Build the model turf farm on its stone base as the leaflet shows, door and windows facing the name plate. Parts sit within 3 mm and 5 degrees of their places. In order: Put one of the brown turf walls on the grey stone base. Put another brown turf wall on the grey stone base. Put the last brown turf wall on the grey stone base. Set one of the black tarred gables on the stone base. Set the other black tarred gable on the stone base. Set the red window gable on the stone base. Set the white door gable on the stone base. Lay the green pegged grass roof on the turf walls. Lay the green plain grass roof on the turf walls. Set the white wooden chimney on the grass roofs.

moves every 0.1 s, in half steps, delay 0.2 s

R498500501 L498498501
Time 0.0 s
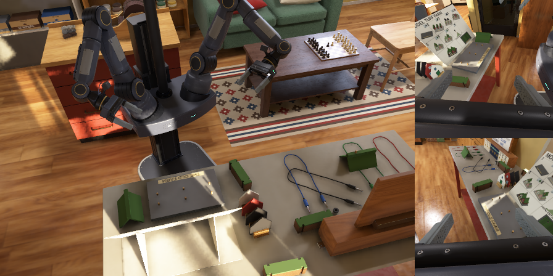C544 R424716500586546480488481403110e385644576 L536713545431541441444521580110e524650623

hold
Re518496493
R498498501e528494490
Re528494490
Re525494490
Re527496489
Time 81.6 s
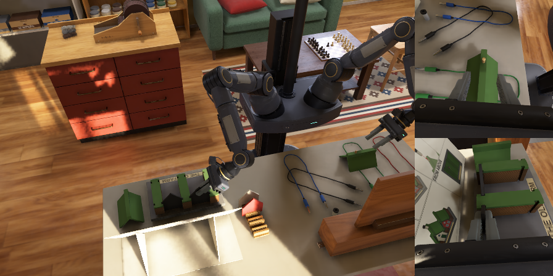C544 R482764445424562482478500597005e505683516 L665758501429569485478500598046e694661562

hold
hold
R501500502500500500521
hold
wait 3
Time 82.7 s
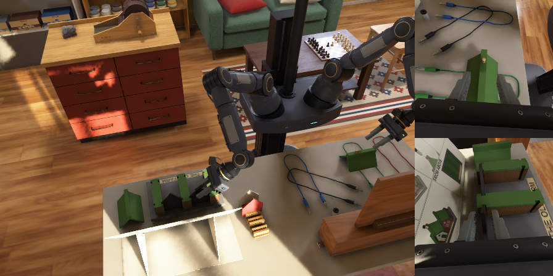C544 R482764445424562482478500597026e505683516 L665758500429569485478500598046e694661562

R540446499
R559444496
R575450494500498500500
R589462490
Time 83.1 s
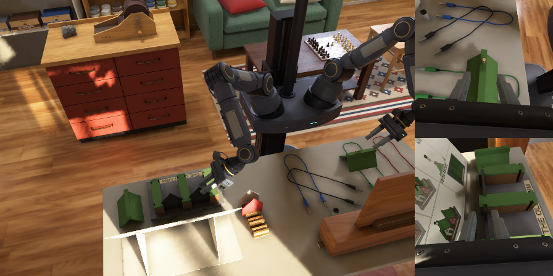C544 R487756445424562482477500597026e507678518 L665758500429569485478500598046e694661562

R594476486
R597486484502500499503
R597494484502498499500e539522459
R596500485
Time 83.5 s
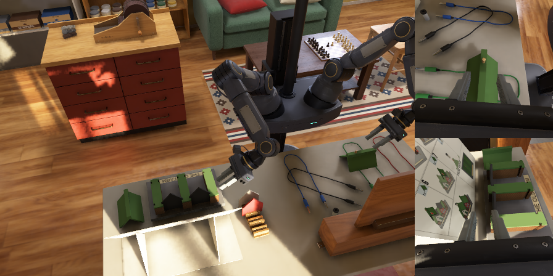C544 R506748443424562481476500597026e515676514 L665758500429569485478500598046e694661562

R594506483
R584510484500498500500
R573516485
R552524489
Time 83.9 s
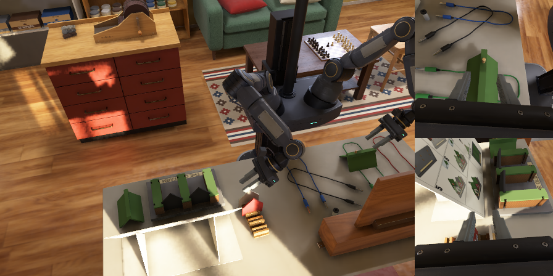C544 R528748439424563481475500597029e525681505 L665758500429569485478500598046e694661562

R528530490499500498500
R511524494
R502510499
R500502503
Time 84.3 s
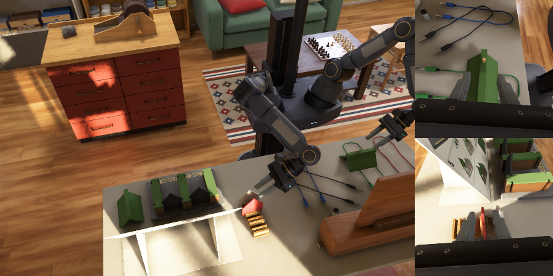C544 R539753436425563481475500597029e533686499 L665759500429569485478500598046e694661562

hold
hold
R498498501
hold
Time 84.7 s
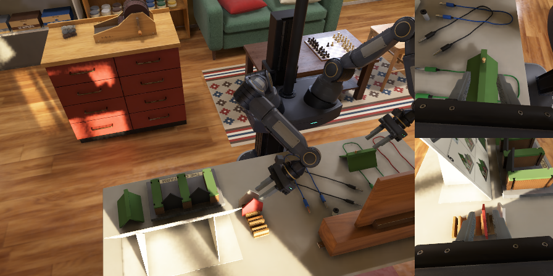C544 R540755435425563480475500597029e533687499 L665758500429569485478500598046e694661562

R497498503
hold
R498498501
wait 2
R489516499500498500500
R478534495500496500500
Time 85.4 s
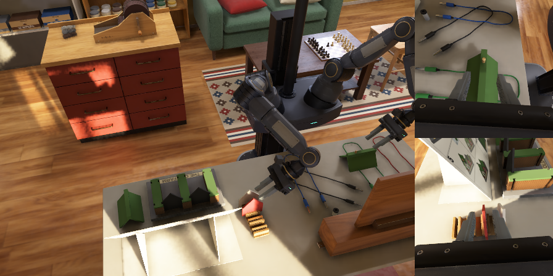C544 R539754435425563480475500597029e533687499 L665758500429569485478500598046e694661562

R474544493500496500500
R475544494
R479536496
R485528497
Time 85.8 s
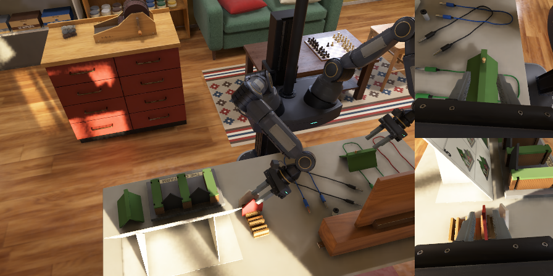C544 R536761434425563479473500596029e531690498 L665758500429569485478500598046e694661562

R492514499
hold
R500498503
R500498503500500500471
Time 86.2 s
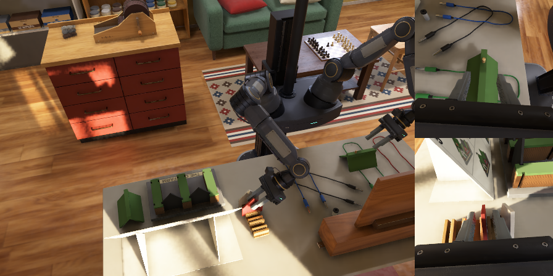C544 R533767433425563479473500596029e530693497 L665758500429569485478500598046e694661562

hold
hold
hold
hold
hold
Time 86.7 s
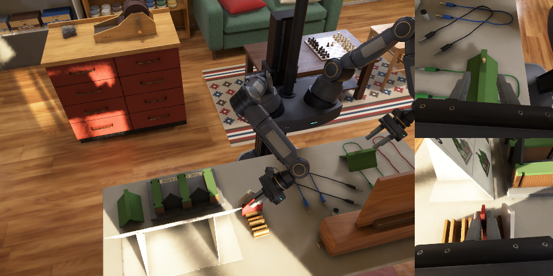C544 R533767433425563479473500596006e530693497 L665758500429569485478500598046e694661562

R500496503
R500488503
R498478501
R500470500
R501464502
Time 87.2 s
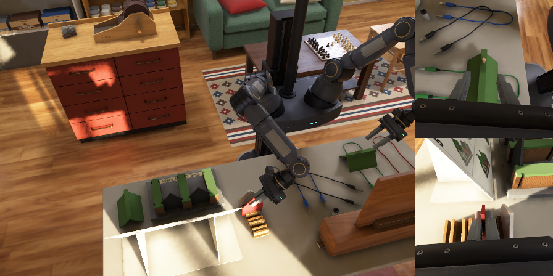C544 R533766433425563479473500596005e530692497 L665758500429569485478500598046e694661562

R500464503
R498468501
R498482501
hold
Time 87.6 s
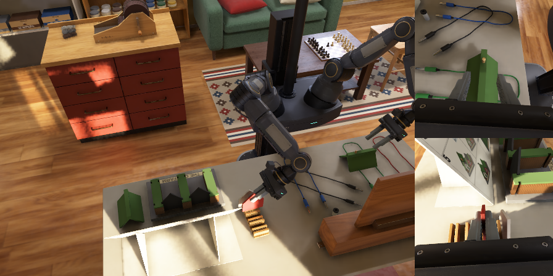C544 R533758433425563479473500596005e530688499 L665758500429569485478500598046e694661562

R500498503
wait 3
R498476501
R495452504e492484512
R488436507
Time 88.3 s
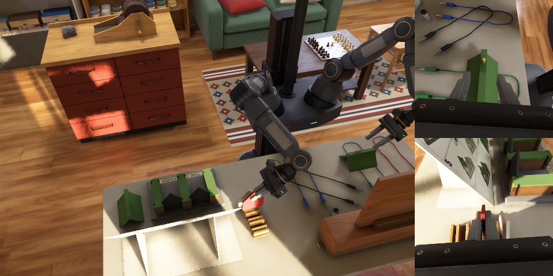C544 R533757433425563479473500596005e530687500 L665758500429569485478500598046e694661562

R478428510
R461422516
R443424525
R425438532500502500500
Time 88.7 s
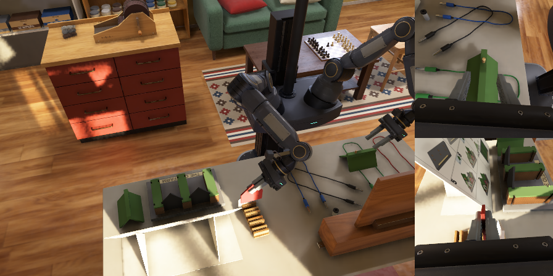C544 R530744434426563479473500596005e527681504 L665758500429569485478500598046e694661562

R415456535
R408470538500502500500
R406480539500502500500
R404490541
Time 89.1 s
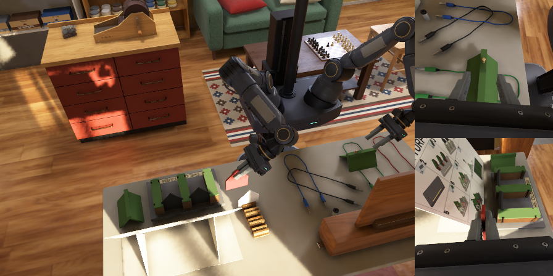C544 R515731440425563479473500596005e519671516 L665758500429569485478500598046e694661562

R406496539500502500500
R403498539e473486550
R405498538500502500500e476488547
R404500541e482486545
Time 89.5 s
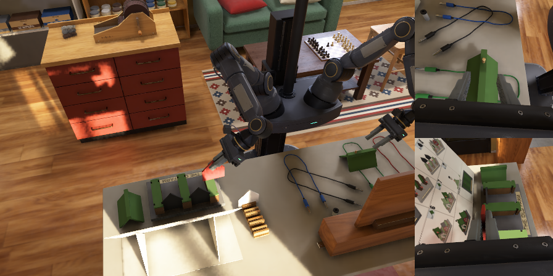C544 R493729448425563480474500597005e512665529 L665758500429569485478500598046e694661562

R403504542498502501500
R406512539498502501500
R408522538500502500500
R418536535500502500500
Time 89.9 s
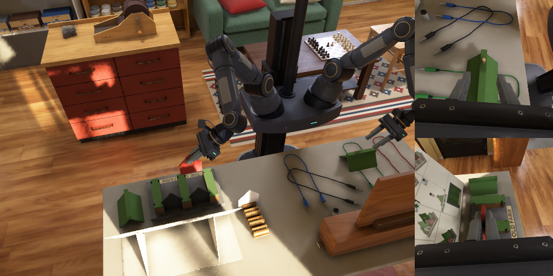C544 R472729457425563481476500597005e508662540 L665758500429569485478500598046e694661562

R425550532
R449558523
R468558515
R485550510
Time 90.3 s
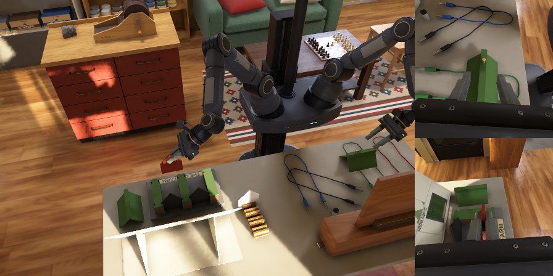C544 R453738464424563482477500597005e504663543 L665758500429569485478500598046e694661562

R495538507
R500520503
hold
hold
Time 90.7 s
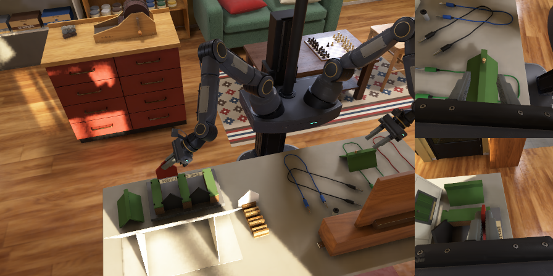C544 R449749466424563482477500597005e501667540 L665758500429569485478500598046e694661562

hold
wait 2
R503496503
hold
hold
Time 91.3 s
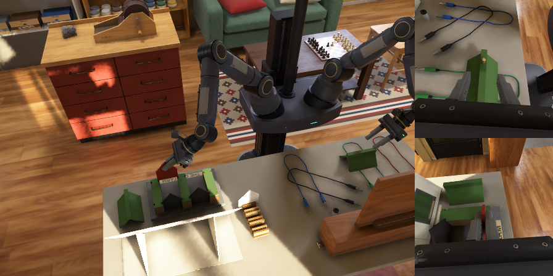C544 R449750466424563482477500597005e500667540 L665758500429569485478500598046e694661562

hold
R501500502
R501504502
R500506503
R500508503
R500510503
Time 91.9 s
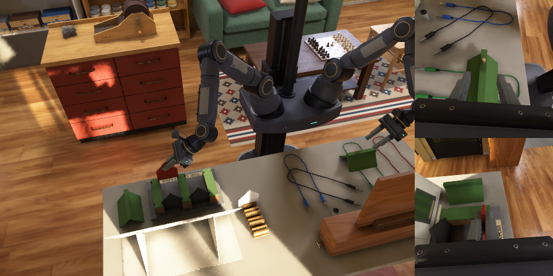C544 R449750466424563482477500597005e500667540 L665758500429569485478500598046e694661562

R501510502
R501510502
R501510502
R501508502
